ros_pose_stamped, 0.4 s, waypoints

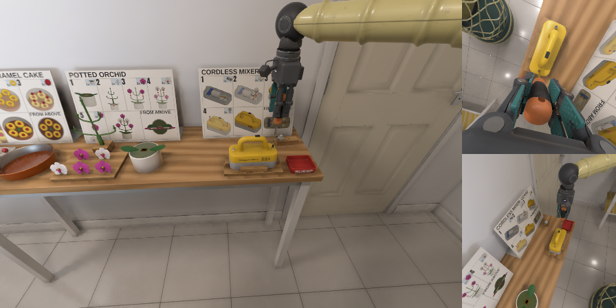R 750 -47 237, 1 0 -100, 96 29 1, 30. Camera 136 13 514, 78 12 -61, 16 -99 0
pose: {position: {x: 0.7495, y: -0.0473, z: 0.2371}, orientation: {x: 0.594, y: 0.804, z: 0.003, w: 0.001}}
gripper: {position: 0.0300}

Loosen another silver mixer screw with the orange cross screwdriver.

pose: {position: {x: 0.7498, y: -0.0476, z: 0.2369}, orientation: {x: 0.194, y: 0.981, z: 0.004, w: 0.002}}
gripper: {position: 0.0211}
